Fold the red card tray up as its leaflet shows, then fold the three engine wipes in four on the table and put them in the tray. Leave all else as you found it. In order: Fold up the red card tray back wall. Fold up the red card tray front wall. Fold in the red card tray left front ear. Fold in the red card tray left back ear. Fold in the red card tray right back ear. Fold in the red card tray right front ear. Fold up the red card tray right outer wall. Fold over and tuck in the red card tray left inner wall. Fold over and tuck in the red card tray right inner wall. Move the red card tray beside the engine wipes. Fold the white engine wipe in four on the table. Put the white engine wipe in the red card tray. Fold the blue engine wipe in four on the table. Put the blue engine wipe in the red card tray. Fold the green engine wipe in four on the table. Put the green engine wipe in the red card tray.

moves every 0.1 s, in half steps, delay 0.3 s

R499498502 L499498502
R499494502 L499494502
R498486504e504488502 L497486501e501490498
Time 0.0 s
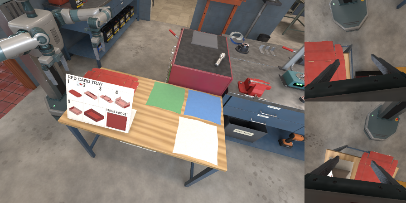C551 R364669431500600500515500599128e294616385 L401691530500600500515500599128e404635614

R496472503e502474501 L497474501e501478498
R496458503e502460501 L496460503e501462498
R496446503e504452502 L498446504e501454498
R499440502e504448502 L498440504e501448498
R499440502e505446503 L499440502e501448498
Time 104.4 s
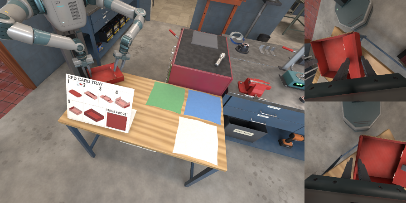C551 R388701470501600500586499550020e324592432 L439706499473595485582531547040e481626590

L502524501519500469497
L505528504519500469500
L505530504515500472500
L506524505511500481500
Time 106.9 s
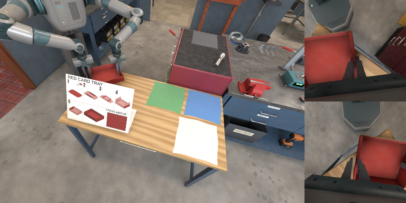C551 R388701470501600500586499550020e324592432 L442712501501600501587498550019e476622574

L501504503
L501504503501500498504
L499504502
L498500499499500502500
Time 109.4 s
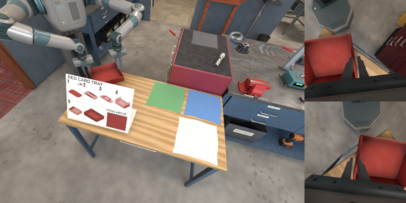C551 R388701470501600500586499550020e324592432 L444700502500600500587500550018e478615578

hold
hold
L498518499
L496520498
L495522497
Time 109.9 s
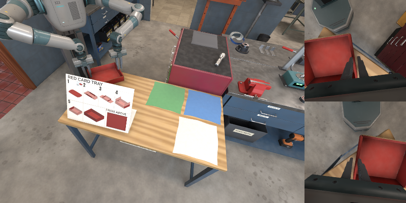C551 R388701470501600500586499550020e324592432 L444701502500600500587500550017e478615578

L493524497
L495524497500500500503
L495524497500500500503
hold
hold
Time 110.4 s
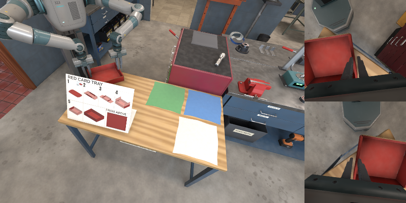C551 R388701470501600500586499550020e324592432 L444701502500600500587500550017e478616577

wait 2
R502488505 L496518498
R509468509500500500497 L498514499
R534464522507500490500 L498514499497502507500
R558474536513500477497e500504500 L497514501494500513500
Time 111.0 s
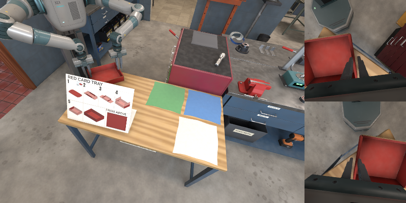C551 R388701470501600500586499550020e324592432 L444701502500600500587500550018e478616577

R577490547519500469500e501524498 L497516501490500517500
R586498552521500466497 L497516501490500517500
R586500552521500466500 L497516501490500517500
R583504548521500464497 L497516501490500517500e506522534
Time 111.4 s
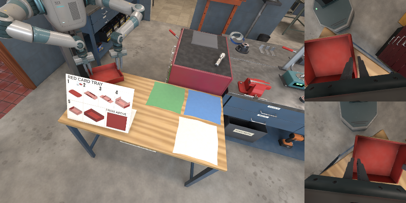C551 R395697474508600504586491550014e324592432 L444701502495600498587505550019e480617581

R578512546521500464500 L496516503489500519500e506520534
R574520544521500464497 L497514501490500517500
R571526542520500463500 L497514501494500513500
R569528541520502463500
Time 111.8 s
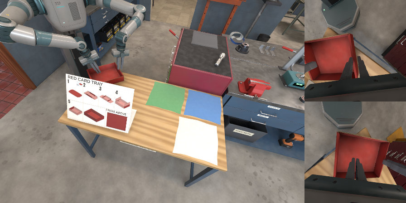C551 R410697482527595516582468548005e325599431 L444701502484598491586518549020e481620588

R571532542521502464500
R573534543521500466500e506592511
R578540546517500468500e521594521
R578542546515500474500
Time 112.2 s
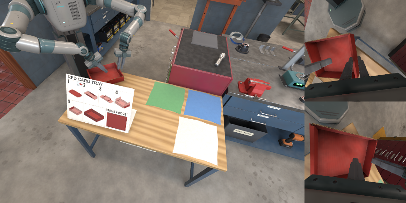C551 R422702489546585527573447542000e324614431 L444701502477596487584527547020e482621591

R560534537
R540520523
R521510512
R512508508
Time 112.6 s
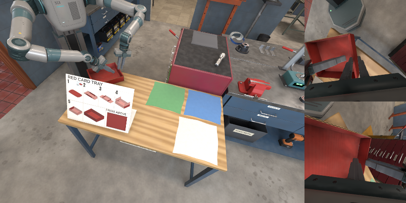C551 R435708497559573535563431536000e328627435 L444701502477596487584527547020e482621591

R506508505
R505508504
hold
R505508504500500500500
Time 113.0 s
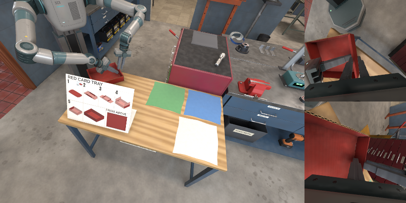C551 R439710499561571536562430535000e330630436 L444701502477596487584527547020e482621591

hold
hold
R505508504
R506508505
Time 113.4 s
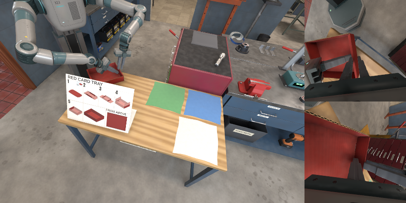C551 R439710499561570536561429535000e330630436 L444701502477596487584526547020e482621591

R508508506
R510508507
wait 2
R508506506 L496510503
R506504505 L496508503
R505500504 L496506503
hold
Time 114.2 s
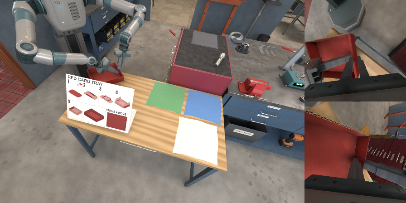C551 R440710499561570536561429535000e330630437 L444701502477597487584526548019e482621591

R505498504
hold
L495504502
hold
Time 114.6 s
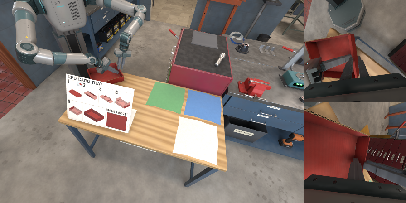C551 R440710499561571536561429535000e331630437 L444701502477597487584526548019e482621591

R505498504
L495506502500500500500
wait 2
R499500502
R496502500 L496506503
R494506499 L496508503
R496508500 L496510503
R501508503
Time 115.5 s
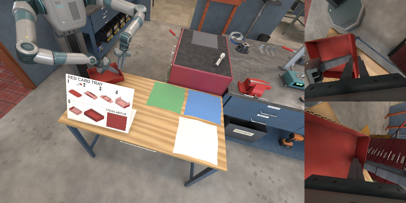C551 R440710499561571536562430535000e330630436 L445701502477597487584526548019e482621591

R506504505 L498512504
R508500506
R510500507
R510500507
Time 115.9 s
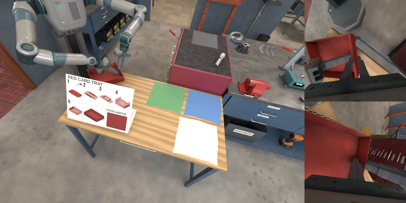C551 R440712499561571536561429535000e330631437 L445701502477596487584526548020e482621591

R512502508
hold
hold
hold
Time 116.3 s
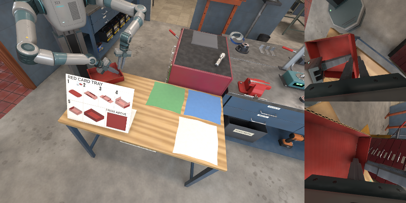C551 R440712500561571535562430535000e331631437 L445701502477596487584526548019e482621591

R501500503 L498502504498500504500
R496498500 L502496505493500510500
R494496499 L505498509489500519500
L506502510487500523500
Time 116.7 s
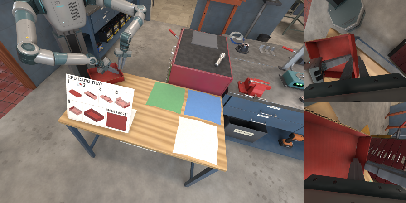C551 R440712500561571535561429535000e331631437 L445701502477596487584527548019e482621592

L506510507489500519500
L501512503491500514500
R499498502 L499514502
L500514500
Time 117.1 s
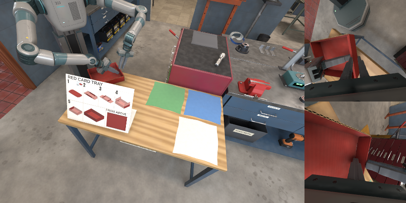C551 R440711500561571536561429535000e330631437 L446702503466592481580539546020e483625599

R505500504
R505500504 L499514502
R506500505
R506500505
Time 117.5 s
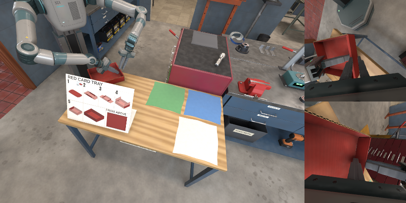C551 R440711500561571536561429535000e331631437 L446702503462590479578543544020e483626601

R506502505
R506504505
R506506505
R506508505
R505510504
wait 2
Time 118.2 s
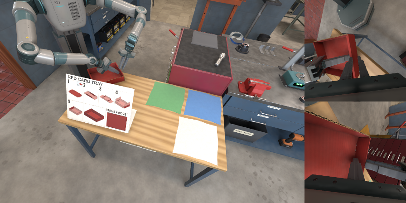C551 R440711500561571536561429535000e331631437 L446702503462590478578544544020e483627601

L499514502
L501514503
L503514504
L505516504
hold
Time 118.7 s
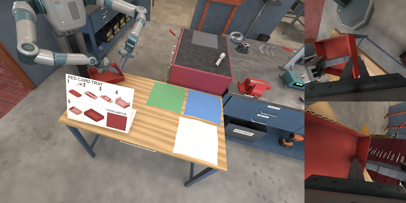C551 R440711500562570536561429535000e331632437 L446702503462590478578544544020e483627601

R505508504
hold
hold
R497504501 L499514502
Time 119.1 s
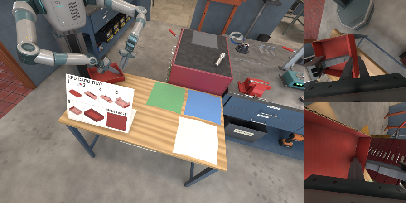C551 R441711500562570536561429535000e331632437 L447702504462590478578544544020e483627601

R495502497
R495506497
R496508500e504500502
R499508502e505500503
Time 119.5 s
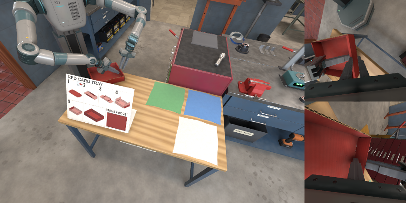C551 R440712500561570536561429535000e331632437 L447702503462590478578544544021e483627601

R503506504e509500504
R505506504e511502505
R508504506e513502506
R510504507e513502506
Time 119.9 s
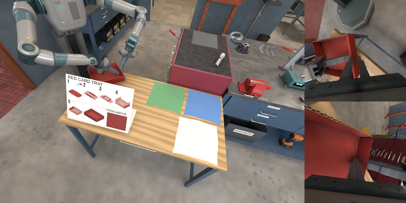C551 R440713500561571536561429535000e331632437 L447702503462590478578544544021e483627601

R512504508e513504506
Re511504505
hold
hold
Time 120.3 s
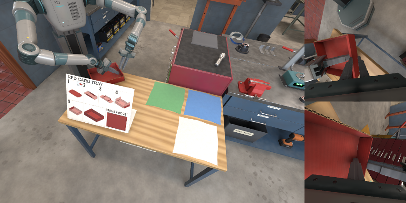C551 R441713500561571535561429535000e332632438 L447702503462590478578544544020e483627601

hold
R506500507 L499514502
R506496507 L497516501
R507494508 L496518500
R507492508 L494520499
R509492509
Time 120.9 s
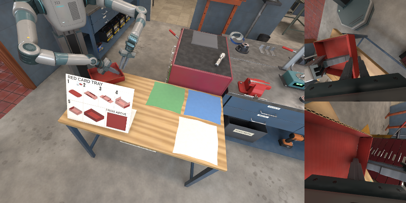C551 R441713500561571535562430535000e332632438 L447702503462590478578544544020e483627601

R511492510 L492520498
hold
hold
R511492510
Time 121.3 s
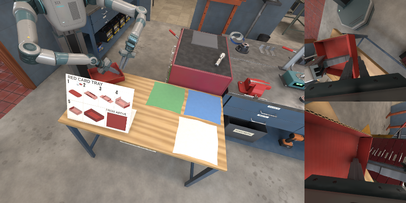C551 R441713500560572535563431536000e333631438 L447702503462590478578544544020e483627601

hold
hold
R504494506 L496514500
R498496504 L497508501
R494494499 L497506501
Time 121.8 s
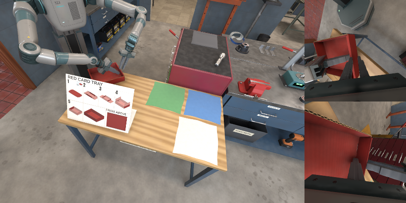C551 R441713500560572535563431536000e333631438 L447702503462590478578544544020e483627601

R488490497 L497502501
R466482484496500503500 L497496501
R444476469493500510500e473452478 L496488500502500496504
R425478458491500515500e466434473 L494482499505500489500
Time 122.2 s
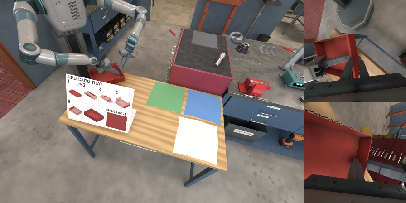C551 R441713500561571535562430535000e331632437 L447702503462590479578544544020e483627601

R416484454489500519500 L492480498511500481500
R414496453489500519500 L490486498514500476500
R414504453489500519500 L491490496515500472505
R414510453490500522500 L491496496516500470500
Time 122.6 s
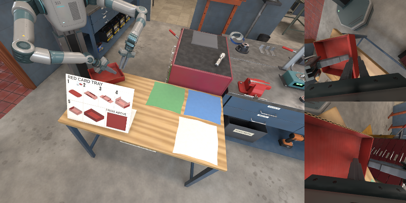C551 R432709495557576532566435538000e325623433 L447701503465592480580540545020e483624599

R418512457491500520500 L493496497516500470500e488468432
R440518467493500514500 L492496498518500471500e485466429
R464524483 L492494498518500471500
R485524495 L493494497516500470500
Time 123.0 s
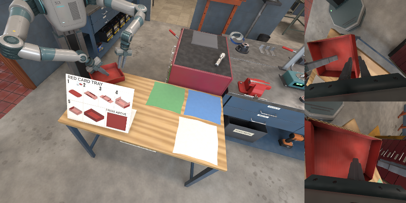C551 R417710486548584527573445542000e318616430 L445699502481597489585522548025e482619589

R496520500 L495494497515500472500
L496496500511500481500
R497510501
L500500500502500496500
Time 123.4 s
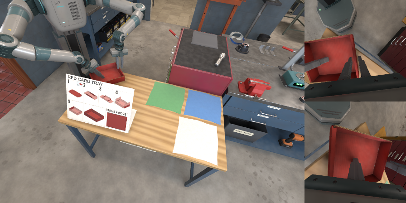C551 R411713483544586525575449543000e315617429 L444699502498600499587502549025e479614578

hold
hold
hold
L499498502
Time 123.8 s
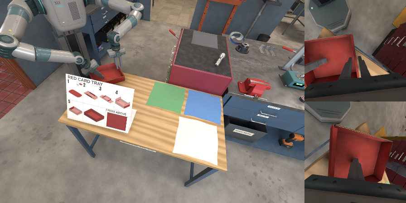C551 R411713483544586525575449543000e315617429 L444699502504600503587495549025e477613574

L501498503
L511500510497500505500
L519504516496500509500
L519510516
L509514509
L501514503499500502500
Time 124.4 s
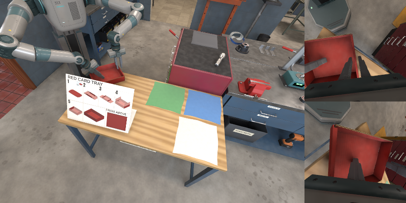C551 R411713483544586526575449543000e315617429 L445699502503600502587496549025e479613577

L497514501
L499514502
L499516502
hold
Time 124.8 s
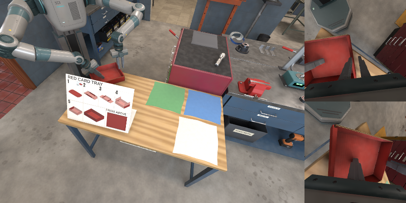C551 R411713483544586525575449543000e315617429 L447701504500600500587500549024e479615580

hold
hold
hold
L499516502
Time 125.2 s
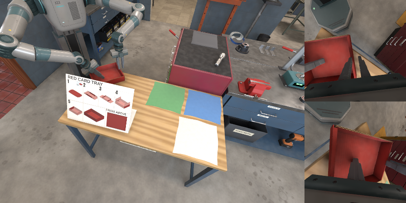C551 R411713483544586525575449543000e315617429 L446701503500600500587500550025e479615580

L499518502
L497520501
hold
R497510501499500502500
hold
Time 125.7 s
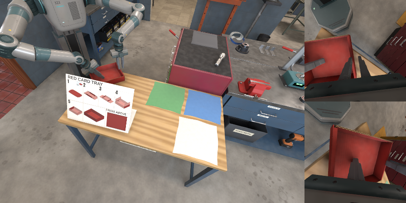C551 R411713483544586525575449543000e315617429 L446701503499600500587501550024e479615580

L499520502
hold
hold
L499506502
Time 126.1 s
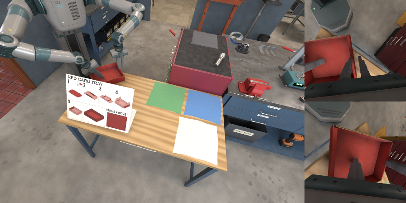C551 R411713483544586525575449543000e315617429 L446701503500600500587500550024e479615580

L497494501501500498503
L490488498
R497508501 L482484491
L484486492
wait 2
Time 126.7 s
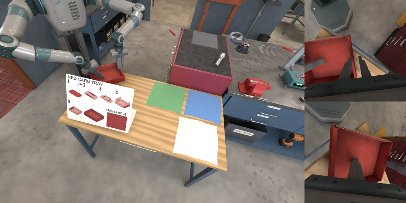C551 R411714483544586525575449543000e315617429 L446700503500600500587500549027e479615579

hold
hold
hold
L506504505
L513510510
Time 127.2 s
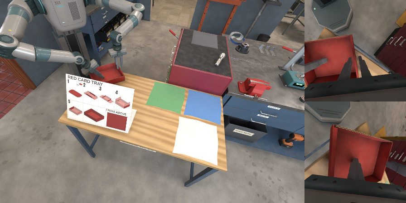C551 R411713483544586525575449543000e315617429 L444699502500600500587500549027e479614578

L513516510
L506518505e501504503
L502518501
L500518500
hold
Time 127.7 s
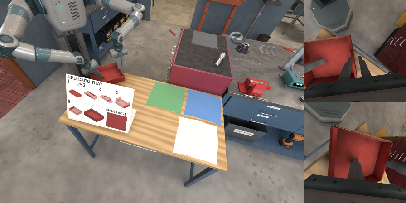C551 R411713483544586525575449543000e315617429 L446701503500600500587500550027e479615579

L502518501
hold
hold
R499496502e508490502 L500494500
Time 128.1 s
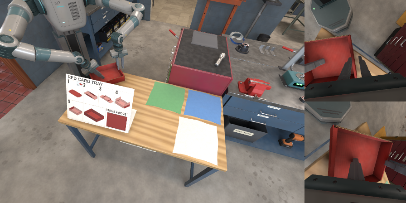C551 R411713483544586525575449543000e315617429 L446702503500600500587500549027e479615579

R497482501498500504508e511476501 L501474503501498498503
R487464494494500513500 L508450517497496496500
R473450487488500521505 L514430535493494492500
R465438486484500525500 L521422550489494490503
R459440483482500529505 L523424555487494490506
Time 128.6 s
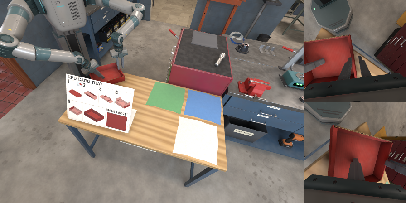C551 R411712483543587525575450543006e316614429 L446700503500600500587500550030e480613580

R457450480481500531500 L526428552486494491500
R455460474482500534507 L526430552486492491503
R451474473483500532500 L526428552489492490500
R447484471483500532507e536452517 L524428553489492490500
